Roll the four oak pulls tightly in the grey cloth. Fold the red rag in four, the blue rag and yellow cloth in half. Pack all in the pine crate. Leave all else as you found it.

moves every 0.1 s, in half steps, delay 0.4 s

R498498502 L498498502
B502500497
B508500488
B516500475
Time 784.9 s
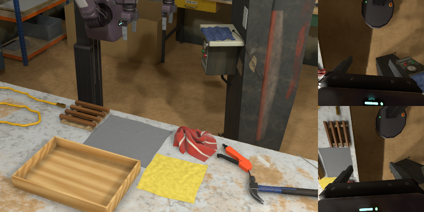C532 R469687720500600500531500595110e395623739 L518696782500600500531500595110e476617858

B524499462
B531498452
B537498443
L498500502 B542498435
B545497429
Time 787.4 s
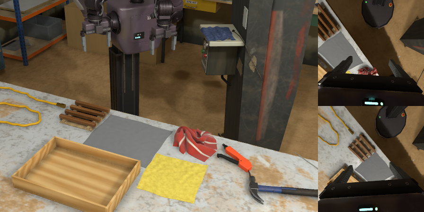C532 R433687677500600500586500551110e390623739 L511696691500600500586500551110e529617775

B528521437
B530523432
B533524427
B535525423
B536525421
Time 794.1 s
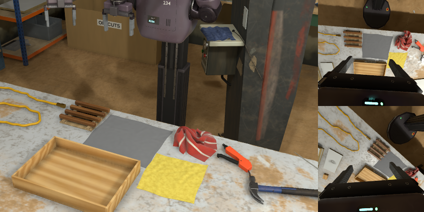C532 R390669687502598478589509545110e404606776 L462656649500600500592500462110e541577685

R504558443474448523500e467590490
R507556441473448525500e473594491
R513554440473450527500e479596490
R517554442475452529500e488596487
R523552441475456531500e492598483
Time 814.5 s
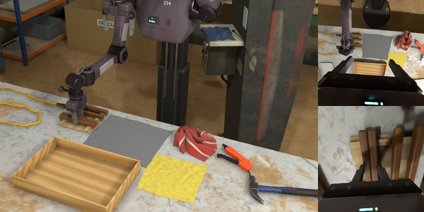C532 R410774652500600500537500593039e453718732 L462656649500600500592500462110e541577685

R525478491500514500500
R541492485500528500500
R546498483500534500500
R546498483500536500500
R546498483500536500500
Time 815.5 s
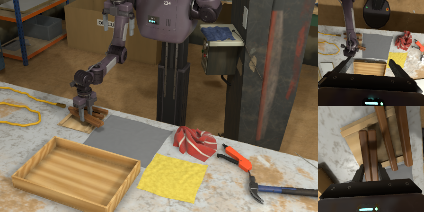C532 R423766646500600500566500575039e453717730 L462656649500600500592500462110e541577685

R546498483500534500500
R546498483500534500500
R546498483500534500500
R548498482500534500500
R546498483498534500500
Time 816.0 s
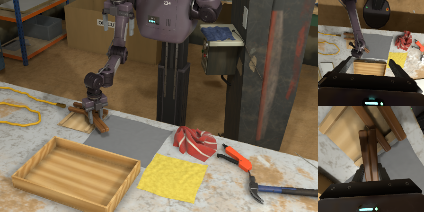C532 R436767641500600500587500549039e454716726 L462656649500600500592500462110e541577685

R546500483498534500500
R546498483500534500500e518486466
R546498483500534500500e520484461
R544498483500532500500e522486467
R531498490500522500500
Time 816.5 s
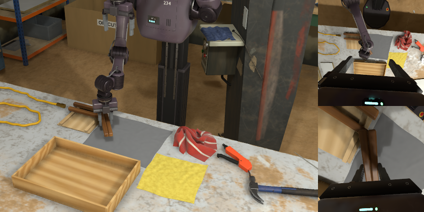C532 R448767636500600500598500518039e457715721 L462656649500600500592500462110e541577685

R514496496500510500500
hold
hold
hold
hold
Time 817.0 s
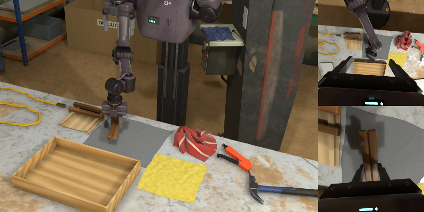C532 R458767631500600500600500492039e461712715 L462656648500600500592500462110e541577685

hold
hold
hold
hold
hold
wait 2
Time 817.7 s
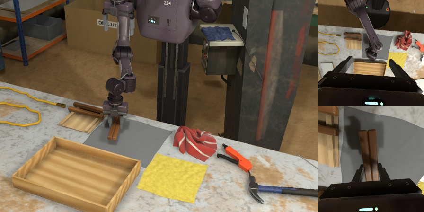C532 R458767631500600500600500491039e461712715 L462656649500600500592500462110e541577685

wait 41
R502498500500502500500
R500498496e502498496
R499498492500504502500e500500498
R499498492500504502500e500498498
R501498490500504502500e502498496
R503500488500506502500e501498494
R502498486498508502500e501498494
R504498483498508502500e501496494
R508498485500508502500e499496492
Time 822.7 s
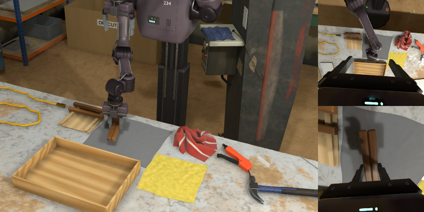C532 R458767629499600501599501488039e461712715 L462656649500600500592500462110e541577685

R511498487500508500500e499496492
R513498490500508500500e501496492
R515498492500508500500e501494490
R515500494500508500500e499494490
R516498498498508498500e499494490
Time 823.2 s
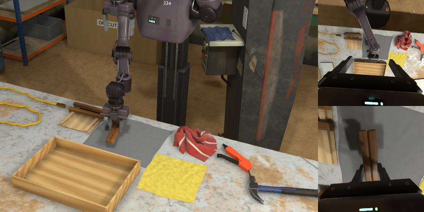C532 R459768625497600501598504481039e461712714 L462656649500600500592500462110e541577685

R518498502498508498500e499494492
R517498506500508498500e501494490
R515498508500508498500e499494488
R515498508500508498500e499494490
R513498511500506498500e499494490
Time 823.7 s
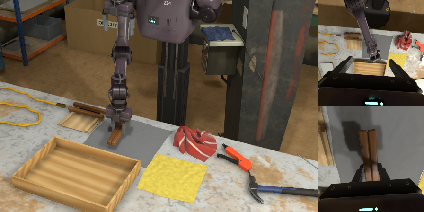C532 R463768623497600501596503474039e460711713 L462656648500600500592500462110e541577685

R514496513500506498500e499496490
R512496513500506498500e497496490
R509498511500504498500e497494490
R505498511500504500500e497494492
R505496509e497496492
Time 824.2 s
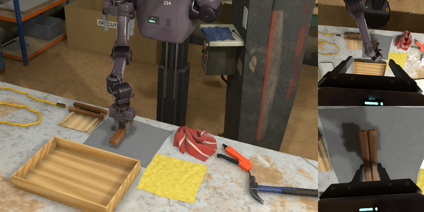C532 R467768625499600501594501467039e460710711 L462656649500600500592500462110e541577685

R503496506500502498500e497496492
R502498504e497496494
R502498504e497498494
hold
hold
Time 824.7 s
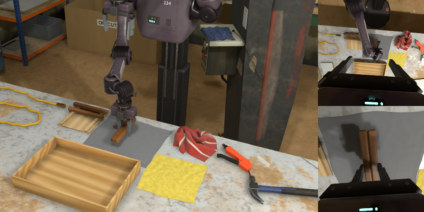C532 R469768627499600500593501464039e460710710 L462656649500600500592500462110e541577685

hold
hold
hold
hold
R500508502
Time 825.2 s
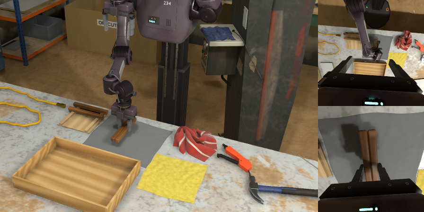C532 R469768627500600500593500463039e461710710 L462656649500600500592500462110e541577685

R500518502
R500522502498500500500
R500522502
R500522502
R500520502
R500510502
hold
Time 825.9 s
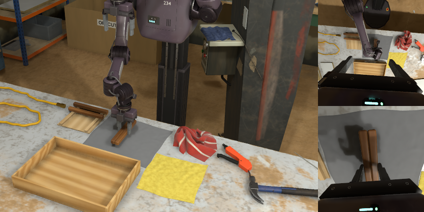C532 R468773627500600500593500463039e457710711 L462656649500600500592500462110e541577685

hold
hold
hold
hold
hold
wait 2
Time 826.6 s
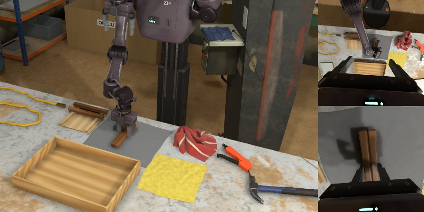C532 R468776627500600500593500463039e456710710 L462656649500600500592500462110e541577685

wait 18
R500500504
R502502504
R503504506
R503502506500500502500
R502500504
hold
hold
hold
R500498502
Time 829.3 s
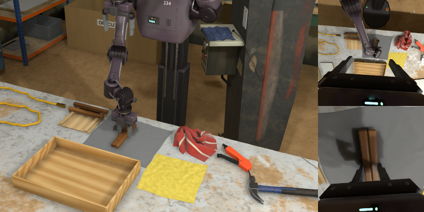C532 R469777628500600500593500463039e455710711 L462656649500600500592500462110e541577685

hold
hold
R500496502
hold
hold
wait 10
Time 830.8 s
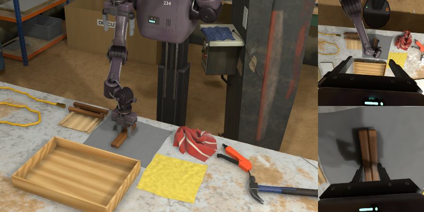C532 R468777628500600500593500463039e455710711 L462656649500600500592500462110e541577685

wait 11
R500500502
hold
R502500502
R502500502
hold
hold
hold
hold
R502500502
hold
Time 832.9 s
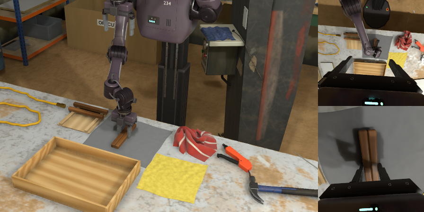C532 R469777628500600500593500463039e455710711 L462656649500600500592500462110e541577685

R502502502
hold
hold
hold
R500500502
R500498502500500500511
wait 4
R500496502
hold
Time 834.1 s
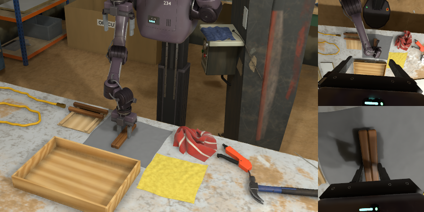C532 R469777628500600500593500463039e455710711 L462656649500600500592500462110e541577685

R502498502
hold
hold
hold
R500484502
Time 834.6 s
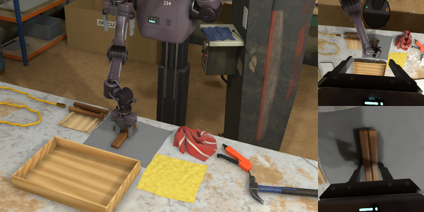C532 R468777628500600500593500463050e455710711 L462656649500600500592500462110e541577685

R500470502
R502466502
R502470504
R502480502e498490484
Re483482474
Re474480471
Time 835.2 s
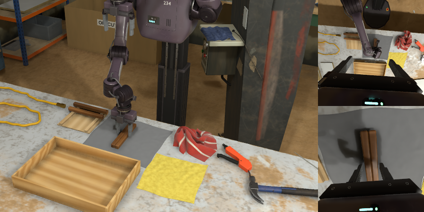C532 R468772628500600500593500463050e458710711 L462656649500600500592500462110e541577685

R500500502500500500500e470478469
Re466476470
Re467474472
Re465472472
Re463470474
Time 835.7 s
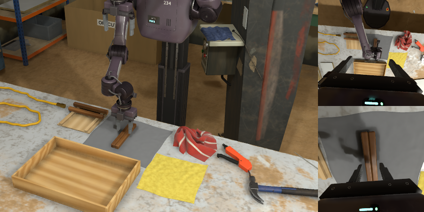C532 R469770628500600500593500463050e455707706 L462656648500600500592500462110e541577685

Re465470476
R502496502e467470476
Re467468478
Re469466477
Re473464479
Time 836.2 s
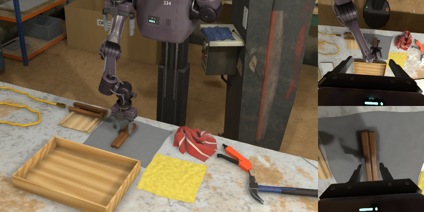C532 R468770628499600500593500463050e447701701 L462656649500600500592500462110e541577685

Re477464478
Re479462478
Re481462478
Re485460478
Re487458477
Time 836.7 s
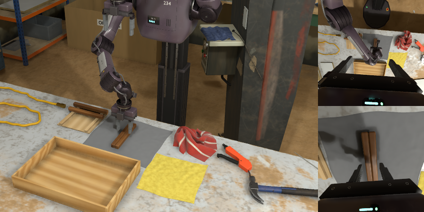C532 R469770628499600500593500463050e437691694 L462656649500600500592500462110e541577685

Re491456477
Re495458478
Re497456478
R500498504500498500534e498456480
R479494510500488500500e481464494
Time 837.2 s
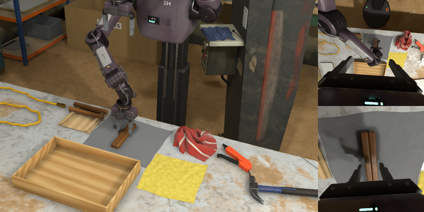C532 R468770628500600500593500463050e432680689 L462656649500600500592500462110e541577685

R454488521500474500500e459474511
R445482527500472500500
R451478526500476500500
R455476525500480500500
R459478525500482500500
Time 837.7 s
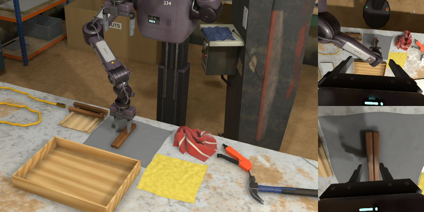C532 R465769629499600500595501469054e430671686 L463656648500600500592500462110e541577685

R474486515500488500500
R491494507 L504498502
R500498502
hold
hold
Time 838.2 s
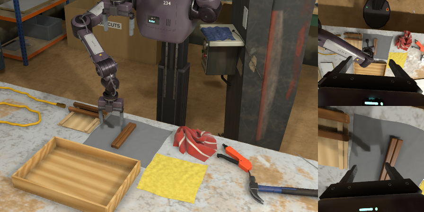C532 R451764636500600499600500490084e415666693 L462656649500600500592500462110e541577685

hold
hold
R501498506500496500500
R495500513502490498500
R488502521502482498500e486508516
R481504530502472496500e477514527
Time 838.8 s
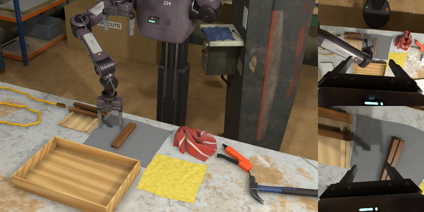C532 R451764636500600500600500490084e415666693 L462656649500600500592500462110e541577685

R474504537502466496500e472514535
R469502544500460496500e467512542
R465500548500454496500e464512551
R460500553500448496500e464514556
R456496553498446498500e465510560
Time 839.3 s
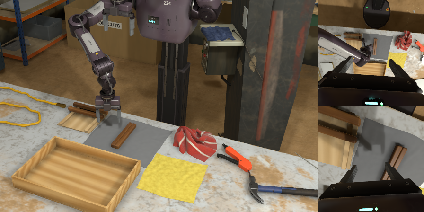C532 R448765641502600501600497508084e409668699 L462656649500600500592500462110e541577685

R454494556496446498500e465506564
R452492556496446500500e467502566
R450490556496446502500e473500563
R454486554498448502500e477498559
R459486547498454504500e482496552
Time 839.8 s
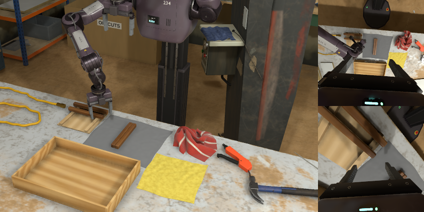C532 R438765653505600502588495547084e401670712 L462656649500600500592500462110e541577685

R464486540498460504500e485494546
R470488536498466504500e488492540
R477490527498474504500e493496529
R486492518500484504500
R495496509500492502500
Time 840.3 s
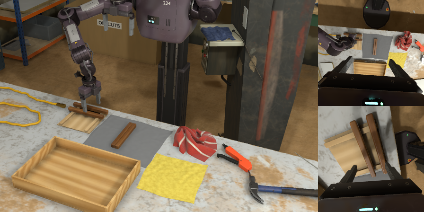C532 R424762667503600500555498583084e393670730 L462656649500600500592500462110e541577685

hold
hold
hold
hold
hold
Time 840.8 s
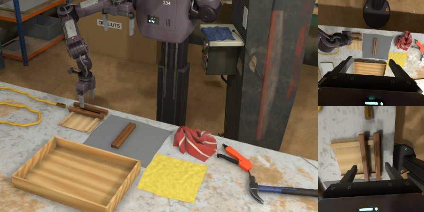C532 R418760674500600500536500593084e391668738 L462656649500600500592500462110e541577685

R504498502
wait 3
R502518502
R502538502
R504544502500502500500
R504540500
R502530500
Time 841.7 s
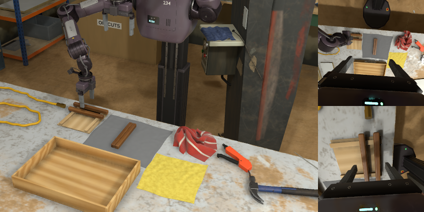C532 R418762674500600500536500593084e391669737 L462656649500600500592500462110e541577685

R502518502
R502512502
R502512502
hold
hold
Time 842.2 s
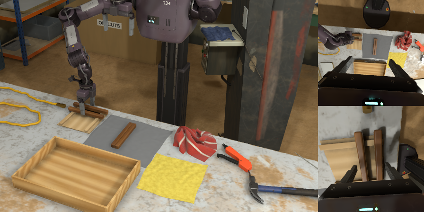C532 R418772674500600500537500593084e393673736 L462656649500600500592500462110e541577685

R502498500500500500494
hold
hold
R502498502500500500494
R502498502500500500494
R502498502500500502494
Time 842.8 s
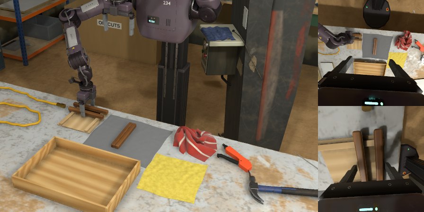C532 R419773674500600500537500593084e393673736 L462656649500600500592500462110e541577685

R502498502500500502494
R502498500500500500494
R502498500500500500494
R502498502498500500494
R502498502500500500494
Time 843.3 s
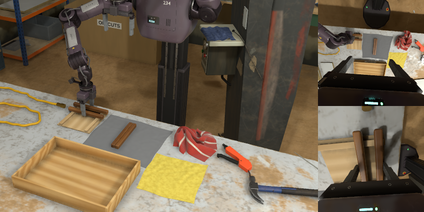C532 R418773674500600500537500593070e393673736 L462656649500600500592500462110e541577685

R502498502500500500494
R504498500500500500494
R502500502500500500494
R502498502500500500494
R502498502500500500494
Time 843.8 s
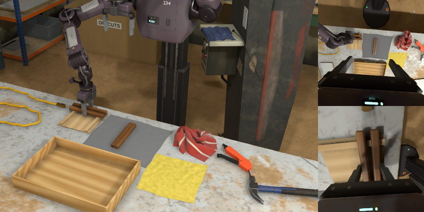C532 R419773674500600500537500593052e393673736 L462656649500600500592500462110e541577685

R502498500500500500494
R502498500500500500494
hold
R502498502500500500494
hold
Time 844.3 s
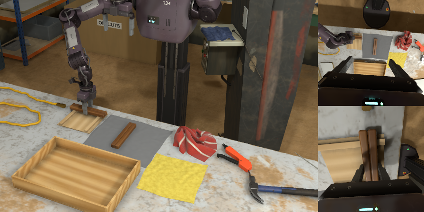C532 R419773674500600500537500593040e393673736 L462656649500600500592500462110e541577685

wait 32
R502486500
R504472498
R504466498
R508468497500502502500
R522478483500516500500
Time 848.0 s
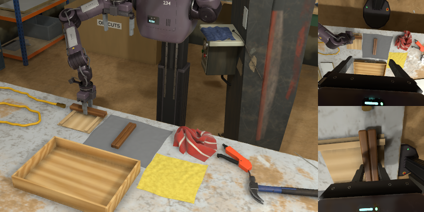C532 R419773674500600500537500593039e393673736 L462656649500600500592500462110e541577685

R539492467500530500500
R544498461500538500500
R546498460500538500500e519514454
R546496462500538500500e518502448
R544496465500538502500e520500447
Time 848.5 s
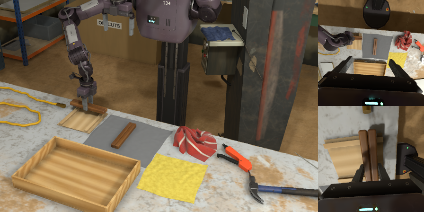C532 R420767672500600500542500591039e393672735 L462656649500600500592500462110e541577685

R544496465500538500500e522498447
R546498462500538500500e524496447
R546498462498538500500e526494445
R544498463500538500500e528496448
R544496463500538500500e530492448
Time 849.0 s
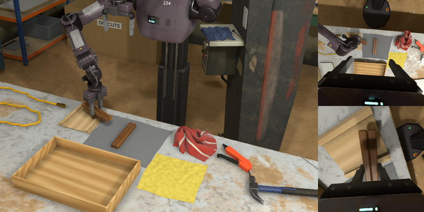C532 R433767660500600500574500567039e399675719 L462656649500600500592500462110e541577685

R544496463500538500500e534494450
R544496463500538500500e537504455
R546496464500538500500e539502455
R546498464498538500500e539494455
R544496463498538500500
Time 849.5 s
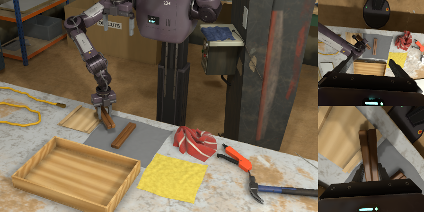C532 R445767649500600500593500536039e407673705 L462656649500600500592500462110e541577685

R544496463500538500500
R544498463500538500500
R544498463500538500500
R542498465500536500500
R533500474500526502500
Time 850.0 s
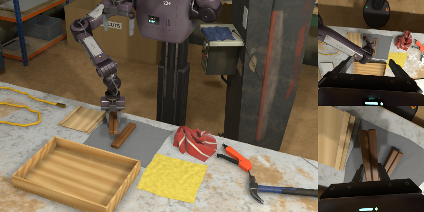C532 R457766638500600500600500500039e418674694 L462656649500600500592500462110e541577685

R520504486498518502500
R513506492498514500500
R511506495500512498500
R510508497500508500500
R504510500
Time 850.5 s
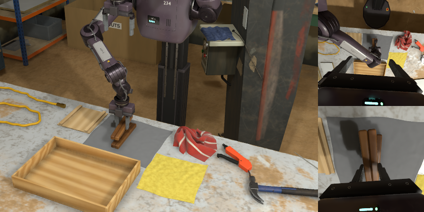C532 R467767630500600501596500471039e428676688 L462656649500600500592500462110e541577685

R502510502
R500508502
hold
hold
hold
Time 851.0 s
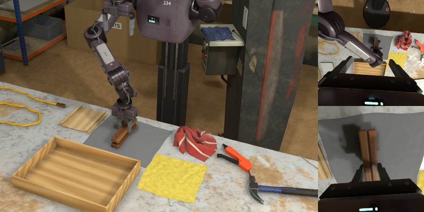C532 R469769628500600500593500462039e432677687 L462656649500600500592500462110e541577685

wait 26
R500500502
hold
R500502504
R500502502
R500504502
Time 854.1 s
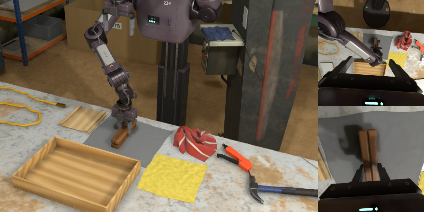C532 R469771628500600500593500463039e432678687 L462656649500600500592500462110e541577685

hold
hold
hold
hold
R500498502500500500513
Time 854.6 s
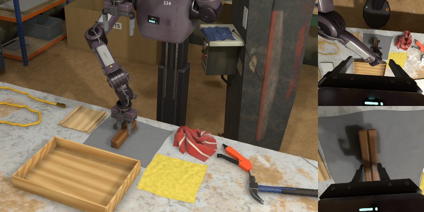C532 R468772628500600500593500463039e433678687 L462656649500600500592500462110e541577685

hold
R502498502
hold
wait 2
R500482504
R500464504
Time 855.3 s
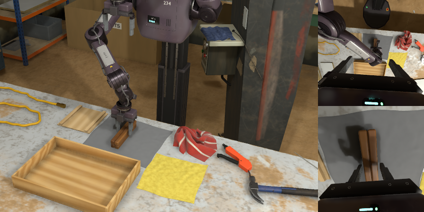C532 R469772628500600500593500463052e433678687 L462656649500600500592500462110e541577685

R500456502
R502458502
R502460502e491470491
R502462502e491464489
R500474502e497478492
Re502492496
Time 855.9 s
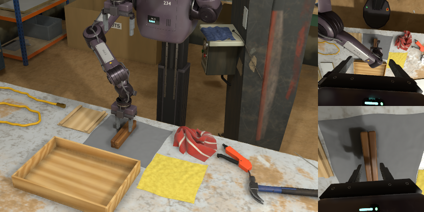C532 R468765628500600500593500463052e430675687 L462656649500600500592500462110e541577685

R502498502
hold
hold
hold
hold
